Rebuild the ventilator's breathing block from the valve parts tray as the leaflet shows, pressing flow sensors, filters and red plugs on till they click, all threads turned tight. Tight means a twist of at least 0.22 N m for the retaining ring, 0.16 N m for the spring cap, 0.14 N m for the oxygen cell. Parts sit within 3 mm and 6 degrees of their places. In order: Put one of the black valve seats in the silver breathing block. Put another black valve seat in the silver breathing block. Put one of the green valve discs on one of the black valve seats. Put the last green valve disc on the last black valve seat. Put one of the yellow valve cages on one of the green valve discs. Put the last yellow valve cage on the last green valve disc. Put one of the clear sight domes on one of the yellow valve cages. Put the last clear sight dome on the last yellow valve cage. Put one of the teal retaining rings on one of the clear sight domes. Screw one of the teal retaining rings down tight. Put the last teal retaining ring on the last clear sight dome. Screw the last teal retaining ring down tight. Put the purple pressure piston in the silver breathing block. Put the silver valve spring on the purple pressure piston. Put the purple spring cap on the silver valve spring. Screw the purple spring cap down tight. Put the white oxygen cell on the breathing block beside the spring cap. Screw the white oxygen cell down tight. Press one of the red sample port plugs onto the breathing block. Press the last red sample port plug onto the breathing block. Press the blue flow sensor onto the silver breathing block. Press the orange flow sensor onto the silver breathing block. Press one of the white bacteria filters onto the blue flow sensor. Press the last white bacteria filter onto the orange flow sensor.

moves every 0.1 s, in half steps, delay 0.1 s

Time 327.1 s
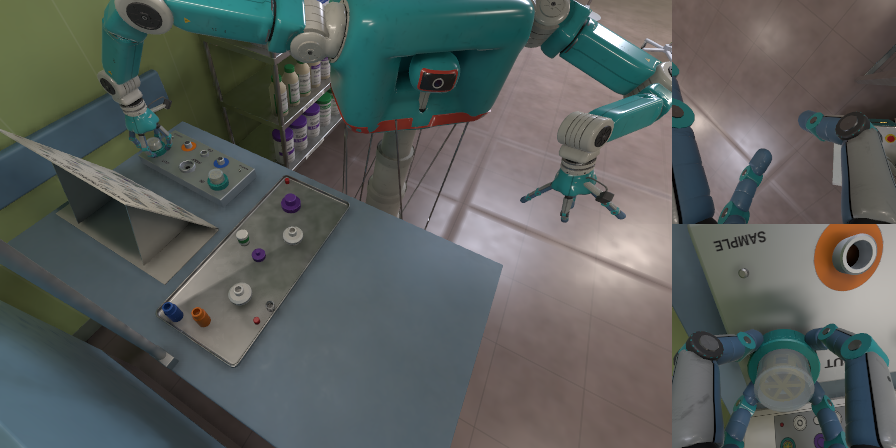C554 R364663445500600500487500401050t500469623i531500623m500532623r468500622e410557426 L641642371533592479441503419035t500525624i596500608m500476623r404500608e685592421

R498498500500608498500
R498498500500608498500
R498498500500608500500
R498498500502608500500t500512496i482500494m500482494r517500495
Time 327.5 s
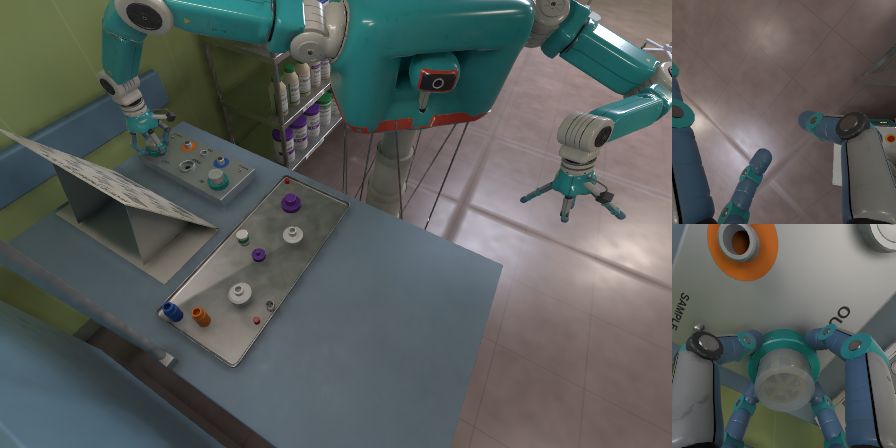C554 R364663445500600500420500441050t500469623i531500623m500532623r468500622e410557426 L641642371533592479441503419035t500525624i596500608m500476623r404500608e685592421

R498498500500608498500t500504499i494500499m500494499r506500499
R498498500500600498500t500499500i501500500m500501500r499500500
R498498502500566500500t500498500i502500500m500502500r498500500
R500498502500520500500t500497500i503500500m500503500r497500500
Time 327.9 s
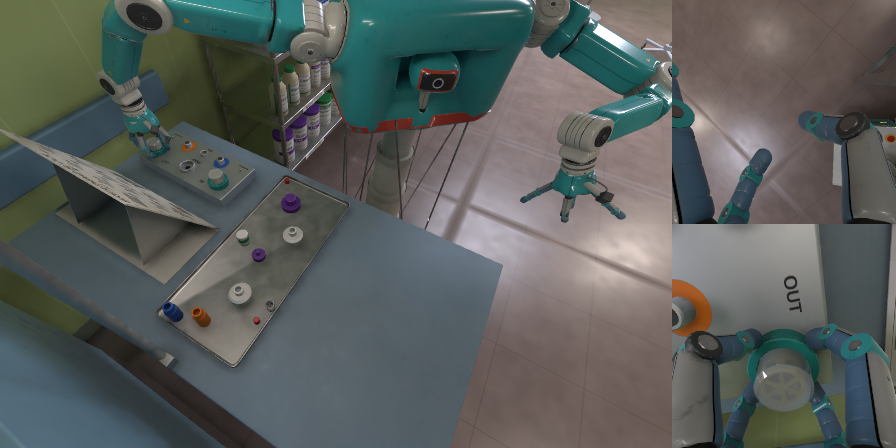C554 R364663444500600500401500510053t500467623i532500623m500533623r466500623e410557426 L641642371533592479441503419035t500525624i596500608m500476623r404500608e685592421

R500498502500462500500t500497500i504500500m500504500r497500500
R500498500498416502500t500496500i505500500m500504500r496500500
R500498500498396502500r497500500
R500498500498392502500m500502500
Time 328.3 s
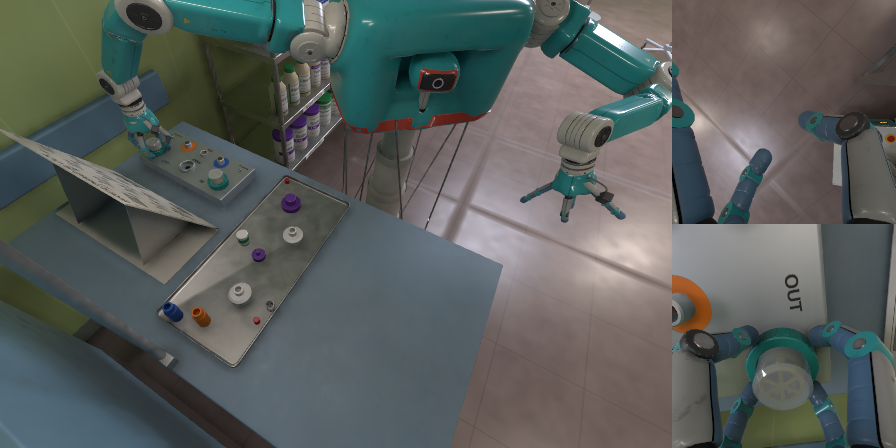C554 R363663445500600500403500475061t500463623i537500623m500537623r463500623e410557426 L641642371533592479441503419035t500525624i596500608m500476623r404500608e685592421

R500498500498392500500t500499500
R502500502500392500500
R500498502500392502500
R500498502498392502500
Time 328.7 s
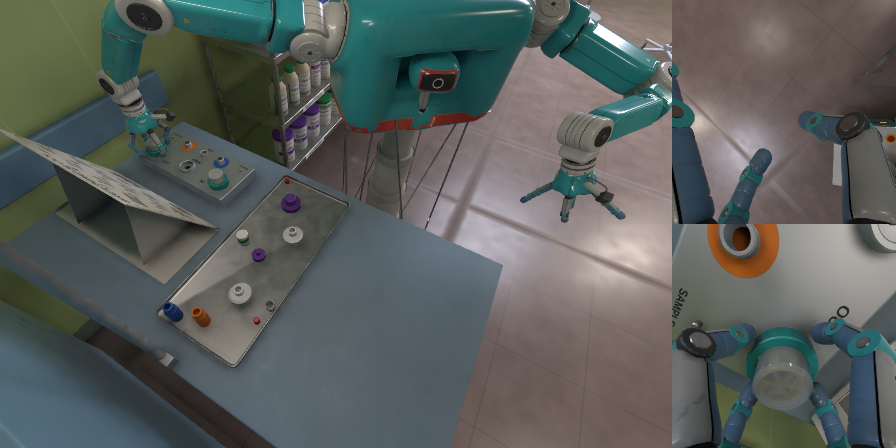C554 R364663445500600500452500412063t500462623i538500623m500538623r462500623e410557426 L641642371533592479441503419035t500525624i596500608m500476623r404500608e685592421

R500498500498392502500
R500498500498392502500
R500498500498392502500
R500498502500392502500
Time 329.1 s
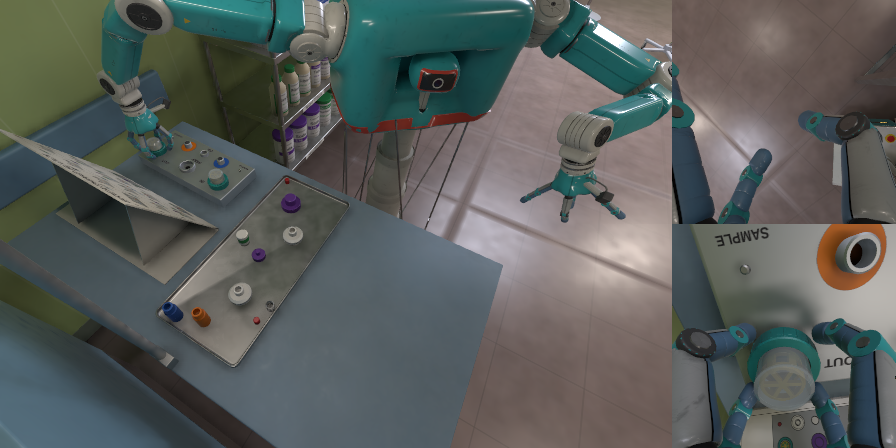C554 R363663444500600500530499405063t500462623i538500623m500538623r462500623e410557426 L641642371533592479441503419035t500525624i596500608m500476623r404500608e685592421

R500498502500392502500
R500498500498392502500
R500498500498392500500
R502498500498392500500
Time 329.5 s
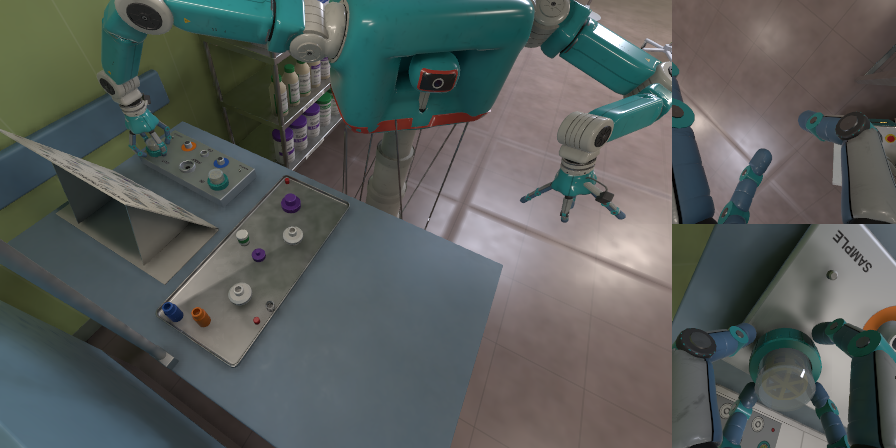C554 R363663445500600500590500456063t500462623i538500623m500538623r462500623e410557426 L641642371533592479441503419035t500525624i596500608m500476623r404500608e685592421

R500498500498392502500
R500498502498392502500
R500498502500392502500
R500498500498392502500
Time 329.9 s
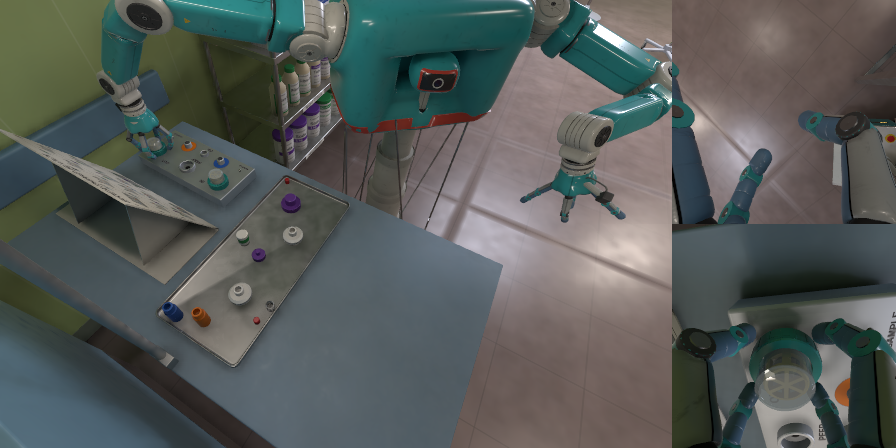C554 R363663445501600500594499534063t500462623i538500623m500538623r462500623e410557426 L641642371533592479441503419035t500525624i596500608m500476623r404500608e685592421

R500498500498392502500
R500498502498392502500
R500498502498392502500
R500498500498392502500
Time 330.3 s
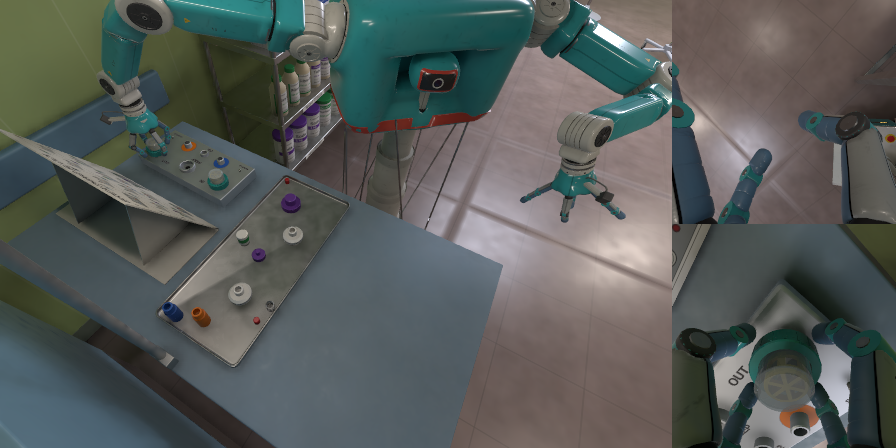C554 R363663445500600500541500591063t500462623i538500623m500538623r462500623e410557426 L641642371533592479441503419035t500525624i596500608m500476623r404500608e685592421

R500498500500392502500
R500498500500392502500t500504500i495500500m500496500r504500500
R500498500498392500500t500505500m500495500
R500498502498400500500i495500499r504500500
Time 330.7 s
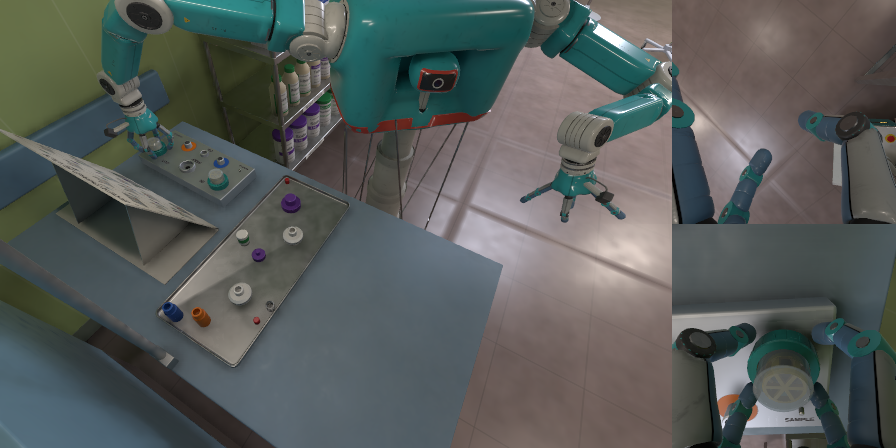C554 R363663444500600500462500592060t500463623i536500623m500537623r463500623e410557426 L641642371533592479441503419035t500525624i596500608m500476623r404500608e685592421

R500498502498436502500t500505500i494500500m500495500r504500500
Rt500505500i495500500m500495500r504500500
R500498500500496500500t500499500i498500500m500500501r499500500
Rt500506498i492500497m500491497r509500498
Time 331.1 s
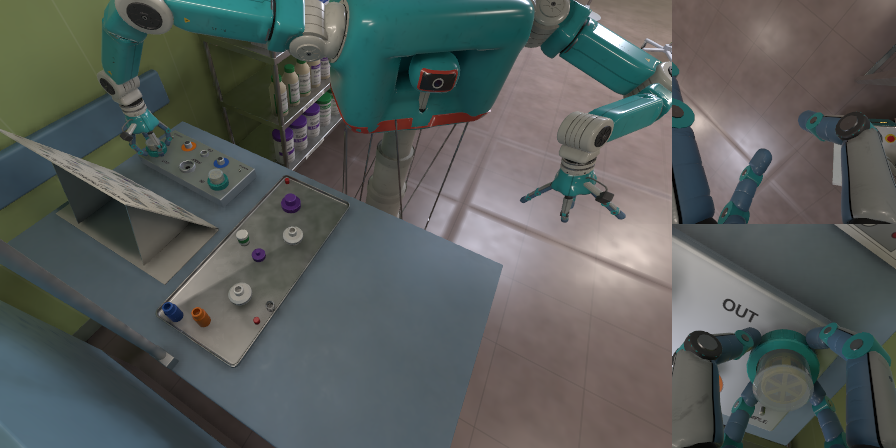C554 R363663444500600499430500571053t500467623i532500624m500533623r465500623e410557426 L641642371533592479441503419035t500525624i596500608m500476623r404500608e685592421

Rt500512496i483500494m500482494r518500495
R502498502500508500500t500517494i477500491m500476490r525500491
R502496502500546500500m500477491
R500496502502586498500r523500492
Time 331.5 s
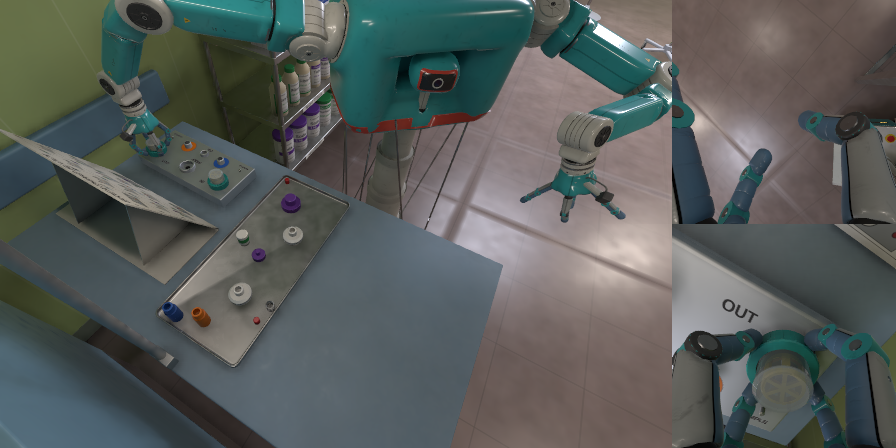C554 R363663444500600500435500576050t500468623i531500623m500532623r467500623e410557426 L641642371533592479441503419035t500525624i596500608m500476623r404500608e685592421

R500496502502604498500
R502496502502608498500
R501496504502608498500
R501496504502608498500
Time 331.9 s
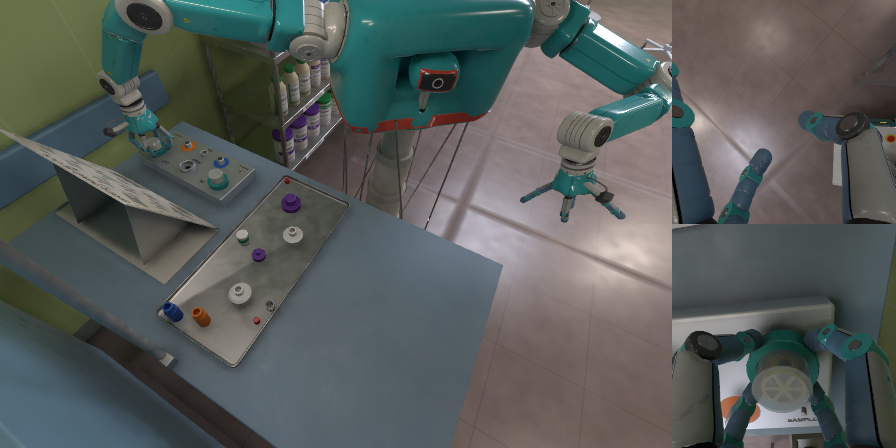C554 R363663445500600500505500600050t500468623i530500623m500532623r467500623e410557427 L641642371533592479441503419035t500525624i596500608m500476623r404500608e685592421

R502496502502610500500
R502496502502608498500
R502496502500606498500
R502496502500608498500
